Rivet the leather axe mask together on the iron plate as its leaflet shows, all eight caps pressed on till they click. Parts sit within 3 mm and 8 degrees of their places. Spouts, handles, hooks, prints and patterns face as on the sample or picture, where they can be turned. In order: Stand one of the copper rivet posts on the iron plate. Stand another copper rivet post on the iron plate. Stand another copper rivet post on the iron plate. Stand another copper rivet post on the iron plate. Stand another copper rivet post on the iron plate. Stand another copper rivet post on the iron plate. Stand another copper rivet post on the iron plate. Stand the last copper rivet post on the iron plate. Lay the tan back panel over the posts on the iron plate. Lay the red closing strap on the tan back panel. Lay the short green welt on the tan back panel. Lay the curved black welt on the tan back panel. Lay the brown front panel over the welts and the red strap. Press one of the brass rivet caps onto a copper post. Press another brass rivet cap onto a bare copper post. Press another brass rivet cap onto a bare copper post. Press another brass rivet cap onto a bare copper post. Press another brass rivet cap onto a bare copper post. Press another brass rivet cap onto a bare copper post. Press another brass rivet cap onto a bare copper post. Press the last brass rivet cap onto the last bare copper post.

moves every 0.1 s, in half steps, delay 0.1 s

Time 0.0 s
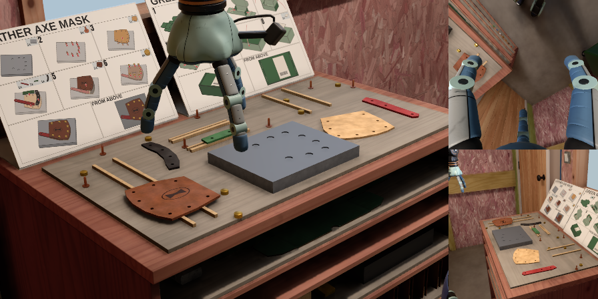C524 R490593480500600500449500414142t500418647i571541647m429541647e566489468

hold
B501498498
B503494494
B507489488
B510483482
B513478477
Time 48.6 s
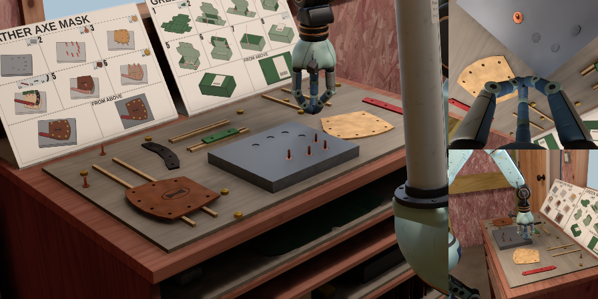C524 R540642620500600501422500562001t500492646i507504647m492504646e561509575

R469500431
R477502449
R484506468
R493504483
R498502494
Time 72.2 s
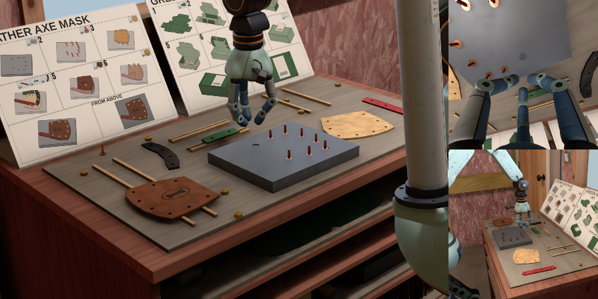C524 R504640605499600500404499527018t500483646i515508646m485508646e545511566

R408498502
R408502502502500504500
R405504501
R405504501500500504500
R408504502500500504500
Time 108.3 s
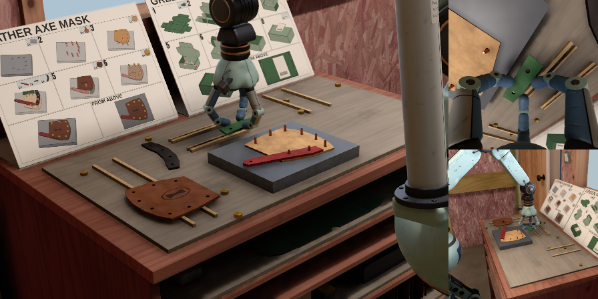C524 R502647612500600501432499573031t500475633i519512632m481512632e542518572

R543490463497492499500
R535496470498494501500
R526502478500496500500
R512504488
R503502497499498498500
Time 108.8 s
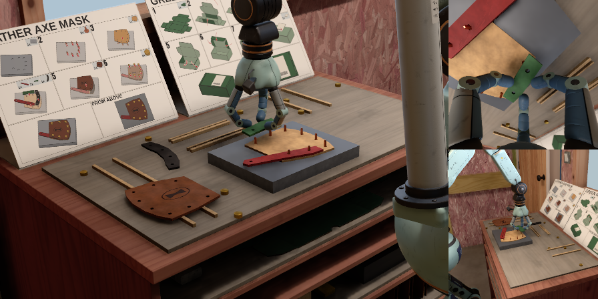C524 R512645603500600501427499569031t500475633i519512632m481512632e547511568

hold
hold
R500502500
R500506500
R500508500
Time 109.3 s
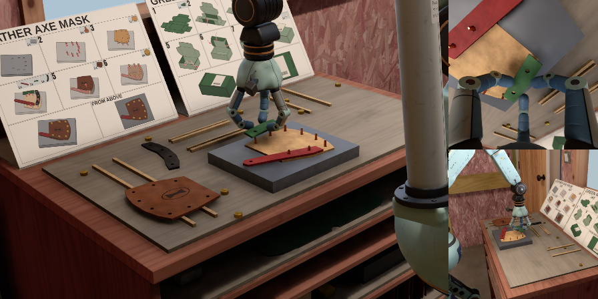C524 R512645603500600500427500568031t500475633i519512632m481512632e547511568

R500510500
R500510500
R500510500
R500512500
R500512500
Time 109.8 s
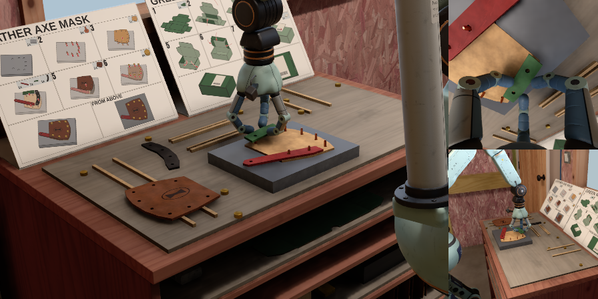C524 R512648603500600500427500568031t500475633i519512632m481512632e545513569

R500510500
R500508500
hold
R500502500
hold
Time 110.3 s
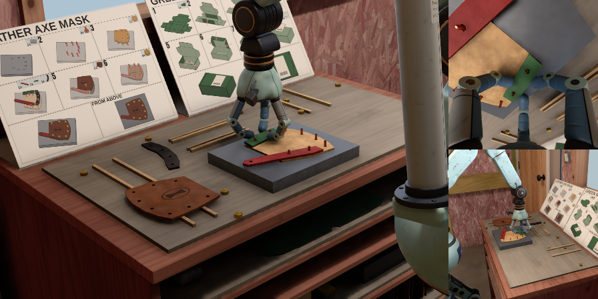C524 R512650603500600500427500568031t500475633i519512632m481512632e544514570

hold
Rt500503499i499498500m500498500
Rt500501500i499500500m501500500
Rt500498500i502501500m498501500
Rt500495500i504502500m496502500
Rt500492500i507504500m492504500
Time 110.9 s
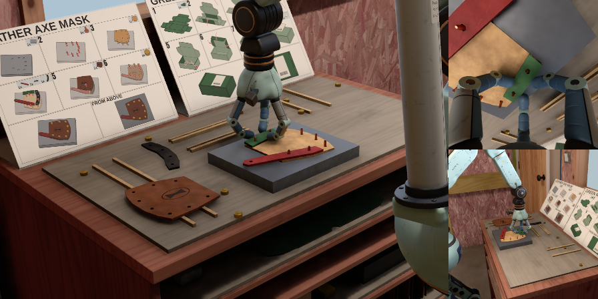C524 R512650603500600500427500568031t500475633i519512633m481512632e544514570

Rt500495500i506503500
Rt500498499m495502500
Rt500501499
hold
Rt500501500
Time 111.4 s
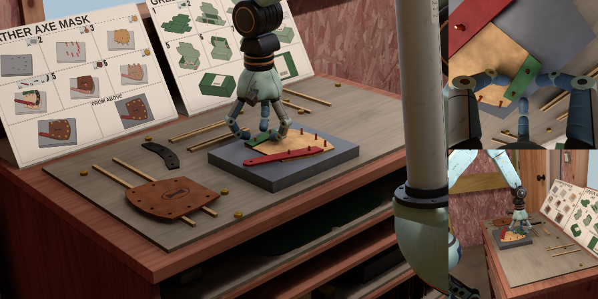C524 R512650603500600500427500568046t500469632i526516633m473516633e544514570

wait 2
R497490499499500503500
R490480498t500498501i502501501m498501501
R475474497498498505500
R456472494495496509500t500497503i504502504m496502504
R439474493494496511500t500496504
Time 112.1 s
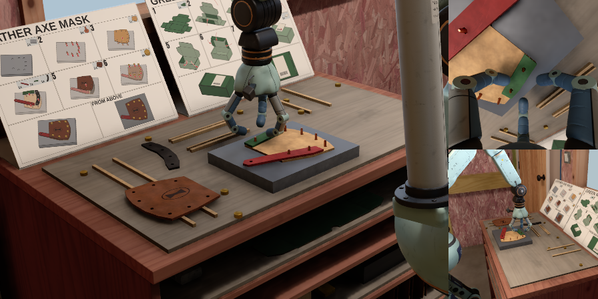C524 R510647602498600499426499568048t500468633i528516633m472516633e545512568

R430480492493496514500t500498503i505503506m496502506
R425486492492494516500t500497504
R423490493490494517500i504502505m497502505
R423494493490496517500t500495506i503502505m497502505
R423496491492496516500t500497503i503501504m497502504
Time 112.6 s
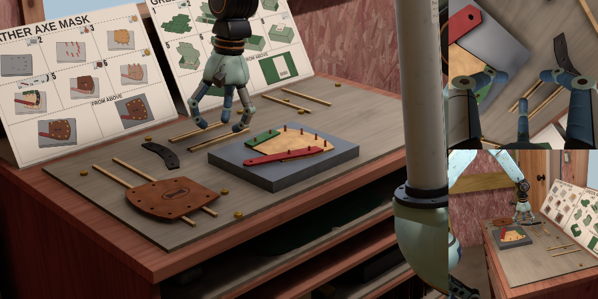C524 R490642600486599492424494564060t500464639i534520640m467519640e542514567

R423498491492494516500t500494506i503502505m496502505
R424500490489494515500t500495504i503501503
R425504492489494515500i502501502m498501502
R430508492491496515500
R446512494494498511500
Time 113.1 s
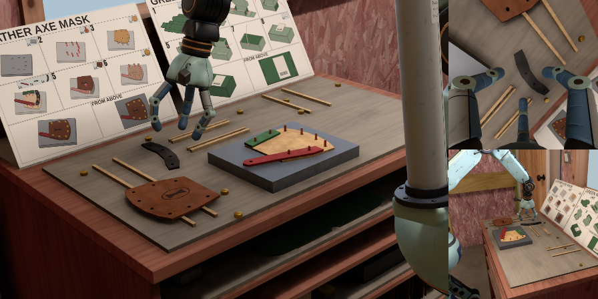C524 R469641597473594482422489561073t500456646i539522646m461522646e535522570

R466512497497498508500
R484506498498498505500
R496502500
hold
hold
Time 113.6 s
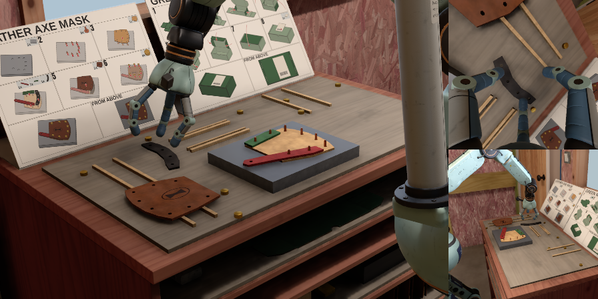C524 R460643596467592478421486560074t500456646i539522646m461522646e531527571

R500512500
R500524500
R500528500
R498524501
R500520500
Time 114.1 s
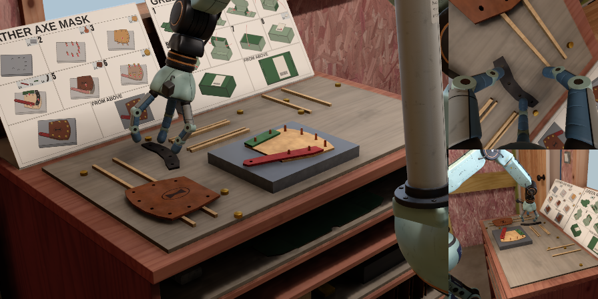C524 R460647596467592478421486560074t500456646i539522646m461522646e530530572

R502514499
R504506500
R509502501
R514500498
R518500497
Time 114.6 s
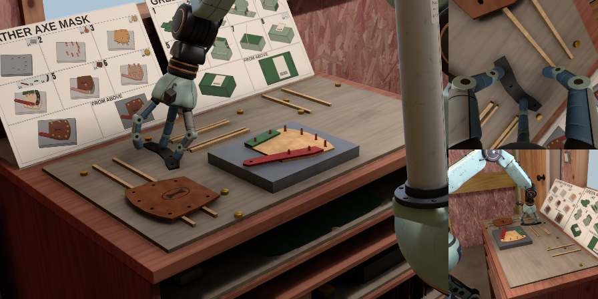C524 R461651596467592478421486560073t500456646i539522646m462523646e529531573

R517500499m499499500
R513498499
R506494500
R502488499
hold
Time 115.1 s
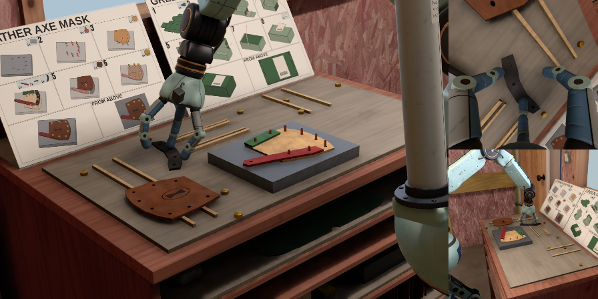C524 R465650596467592478421486560073t500456646i539522646m461522646e531529573

hold
hold
hold
R501492502502500495500
R502484506507502491500t500505496i495497495m506497493
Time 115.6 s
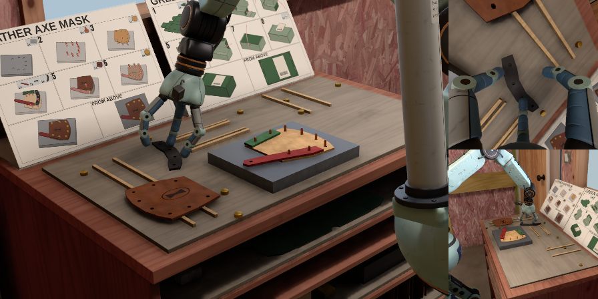C524 R465649596468592478421487560073t500455646i539522646m461522646e532528572

R502486510514504481500t500510492i490494487m511494486
R506496515519504473500t500512487i489494487m511494487
R505504517519504468500t500509495i497499499m502499500
R505512517519506468500t500498500i498499497m502499498
R504518516517506473500t500498500
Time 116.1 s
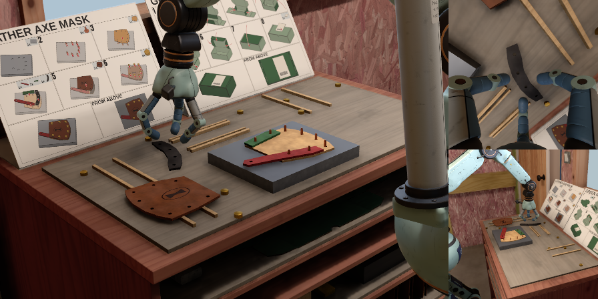C524 R467647600488599492421495562050t500468636i529517637m471517636e529528568

R503518512514504481500t500499497
R502514506508502488500t500503495i501501500m498501500
Rt500503498i497498498m502499498
Rt500502498i499500499m500500499
Rt500500501i498499499m502499499
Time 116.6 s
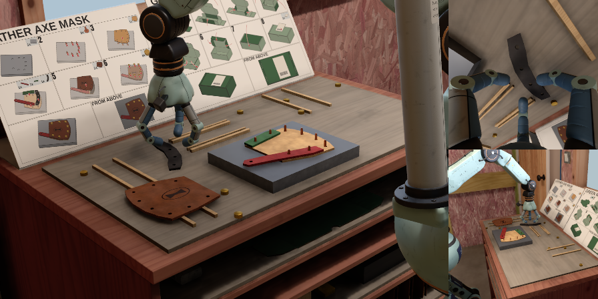C524 R468651602501600501423500563046t500468634i527515633m473515633e524532567

R500502500t500501500i501500500m499500500
R500514500500504500500t500500499
R501526502500510500500
R501528502t500500499
R500524500
R500518500
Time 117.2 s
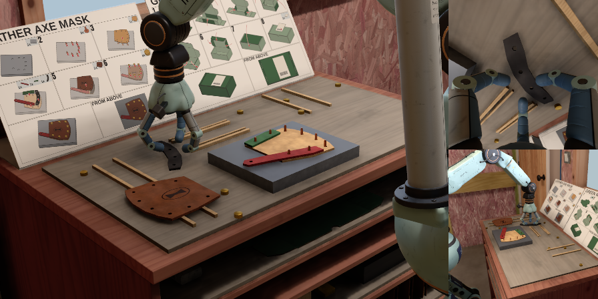C524 R468655602501600500426500567046t500469632i527515633m473515632e523535568

R500512500
hold
hold
R500502500t500505500i495497500m505498500
Rt500511500i490494500m510494500
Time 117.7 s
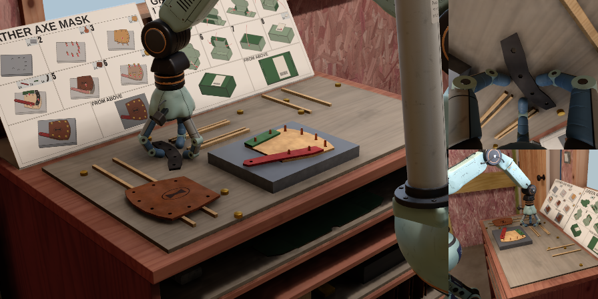C524 R468658602501600501425500567046t500469632i527515633m473515632e522537568

Ri489494500m510494500
Rt500499500i495498500m510494500
Rt500501498i497498498m501501498
Ri496497496m501503497
Ri496498497m501503497
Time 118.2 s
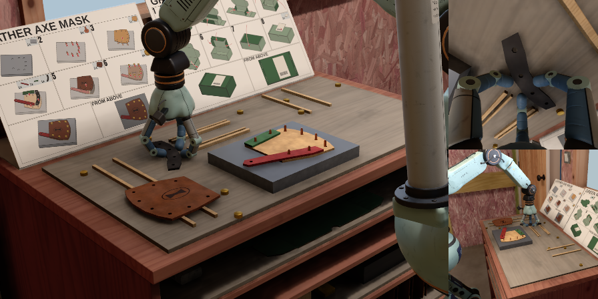C524 R468658602500600501425500567034t500474632i523513633m480509633e522537568

Rm501501499
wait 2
R500498500
R500494500
R500488500
R503480501
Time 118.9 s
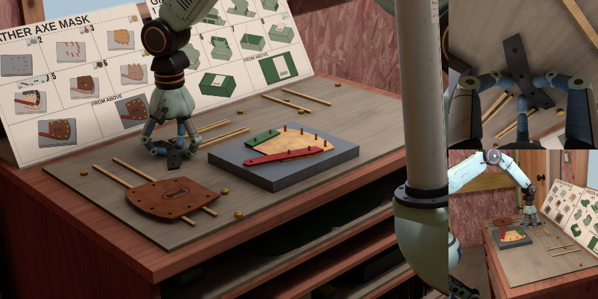C524 R468657602501600500425500567034t500475632i523513632m479510632e522537568

R515470500500498500500
R530464500500496500500
R554466499500492500500
R576472501500488500500
R591476501500486500500
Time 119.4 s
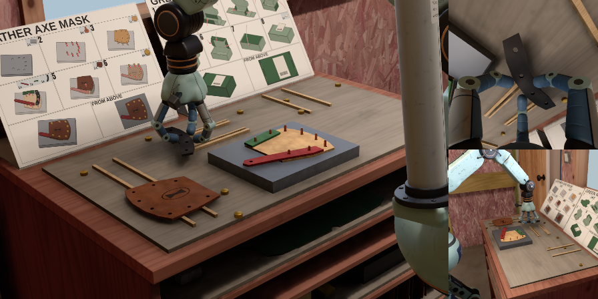C524 R477649602500600501422500563034t500475632i523513632m479510632e528528567

R600478502500486500500
R602484501499486498500i496499499
R602488501499484498500
R602490501499484498500
R604492500499484498500t500503499i495498498m503499500
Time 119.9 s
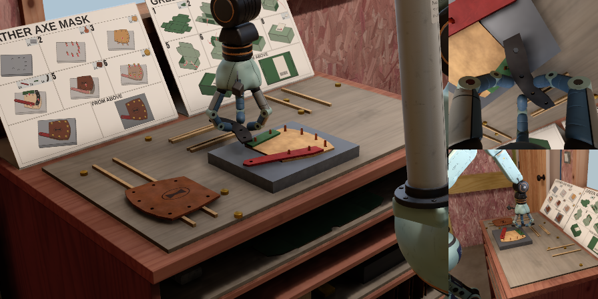C524 R504644602500600501414499551034t500475632i522514633m479510632e542514567

R604496500499484498500
R602498501499486498500
R591500501499488498500m502500499
R578504500500488500500i495496497
R556508500500492500500
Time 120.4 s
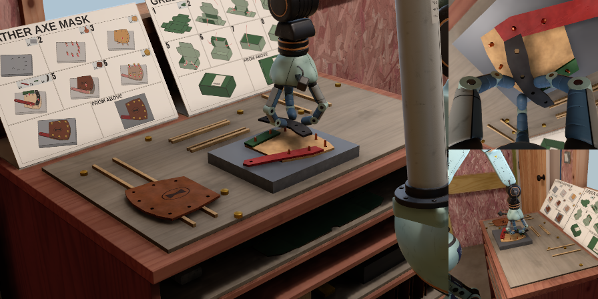C524 R531644602500600500408500539032t500476632i522515633m480509632e555506567

R535510501499496498500
R518506501
hold
hold
hold
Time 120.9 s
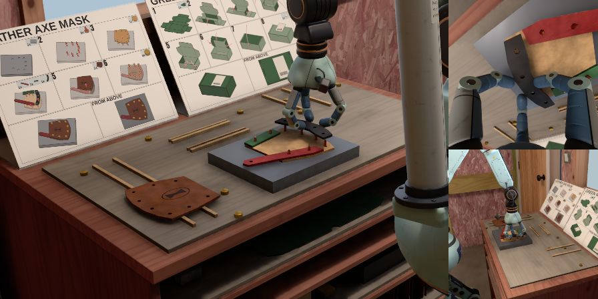C524 R538645602500600500407500536032t500476632i522515633m480509632e558505568

R501504497500496506500
R504506498501492513500
R504506500m502502500
R503508501500498504500
R500510500
